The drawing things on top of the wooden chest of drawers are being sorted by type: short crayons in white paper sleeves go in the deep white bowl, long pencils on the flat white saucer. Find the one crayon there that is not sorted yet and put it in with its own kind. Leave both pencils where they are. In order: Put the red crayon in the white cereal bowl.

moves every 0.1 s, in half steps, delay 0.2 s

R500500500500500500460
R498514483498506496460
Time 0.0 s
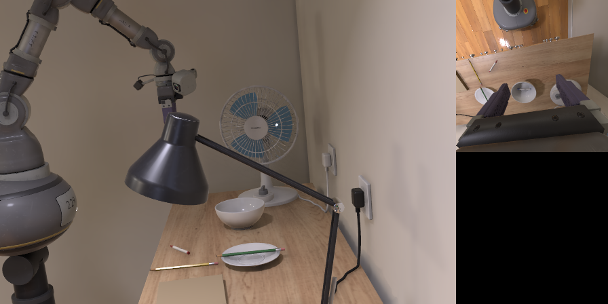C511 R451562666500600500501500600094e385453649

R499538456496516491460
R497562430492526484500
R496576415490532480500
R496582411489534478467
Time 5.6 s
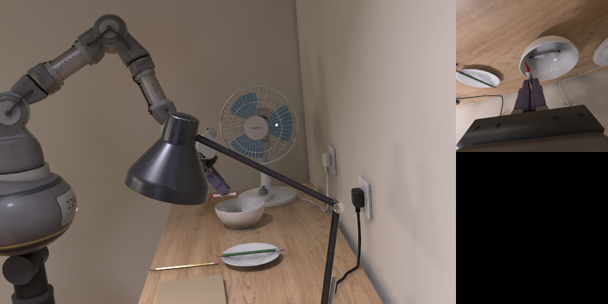C511 R491608638558581490517500598007e418488660

R501500502500498500500
hold
hold
R515534513
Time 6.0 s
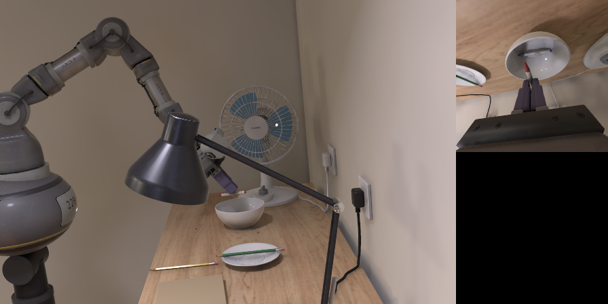C511 R494608640559581493512500599007e418488659

R530566525
R531588527e531590532
R520584517e524584531
R508566507
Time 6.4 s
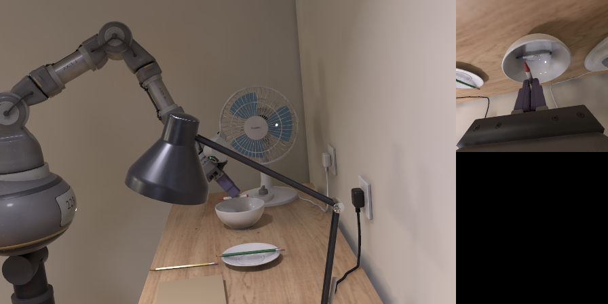C511 R498618643558581493512500599007e422498661

R503544501
R501524502
hold
hold
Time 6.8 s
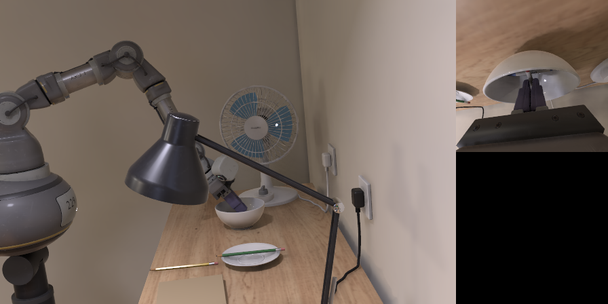C511 R499628644558581493512500599007e425508664

hold
R499498498500500500537
hold
hold
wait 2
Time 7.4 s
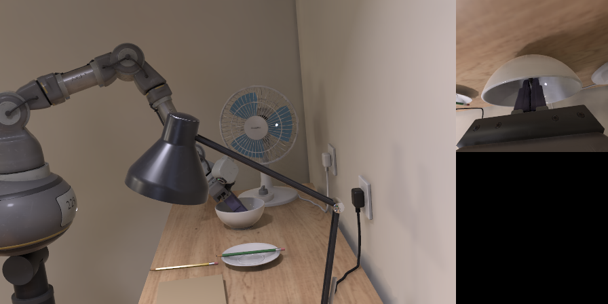C511 R499628644559581493512500599007e425508664

hold
hold
hold
hold
hold
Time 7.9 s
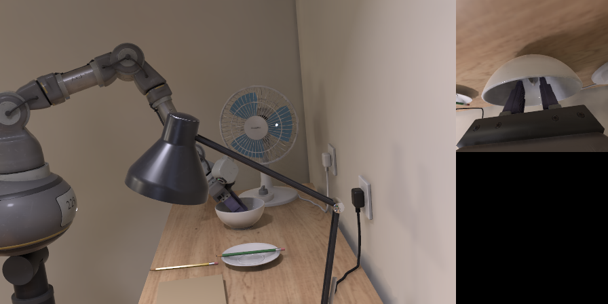C511 R499628644559581493512500599044e425508664

R498496501
R494472501
R486442503
R472410502
R459396502
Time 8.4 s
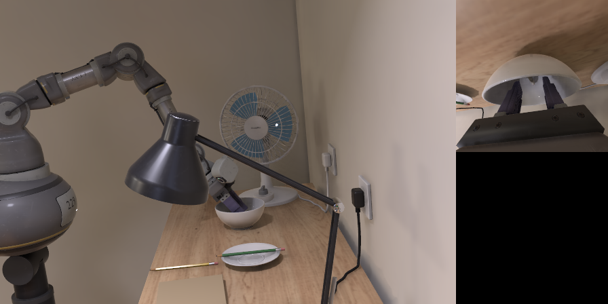C511 R498624644559581493512500599044e424503664

R446390504
R438396506
R440412505
R447432506
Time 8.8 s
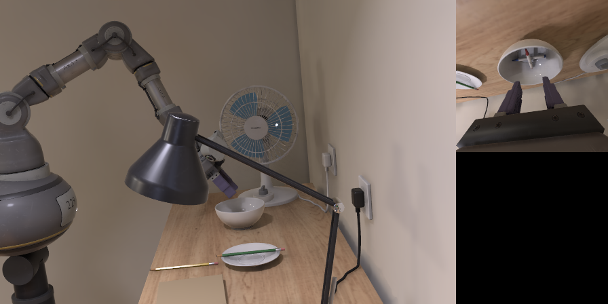C511 R491606645559580493512500599044e414484665

R468460502
R485482501
hold
hold
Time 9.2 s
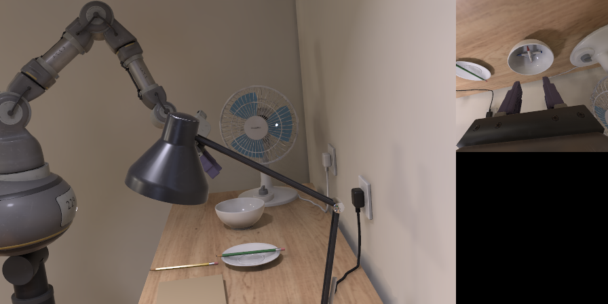C511 R482595646559580493512500599044e406475665

hold
hold
hold
hold
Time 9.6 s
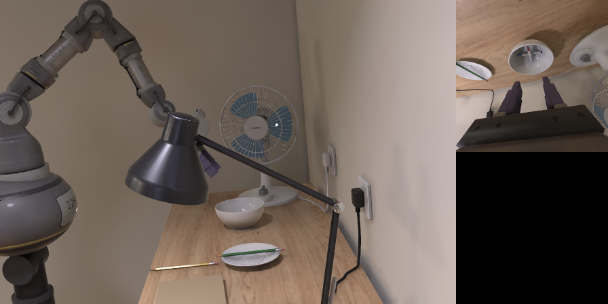C511 R482595646559581493512500599044e406475665

hold
hold
hold
hold
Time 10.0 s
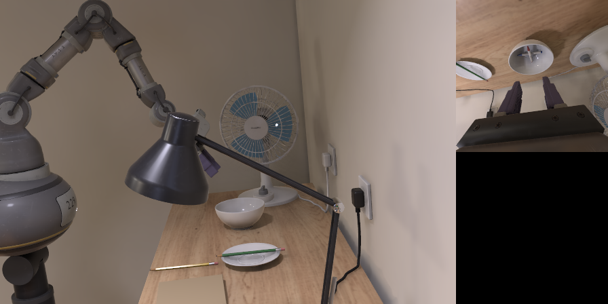C511 R482595646559581493512500599044e406475665

hold
hold
hold
hold
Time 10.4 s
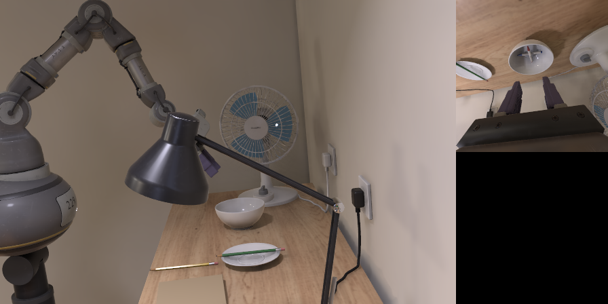C511 R482595646559581493512500599044e406475665

done
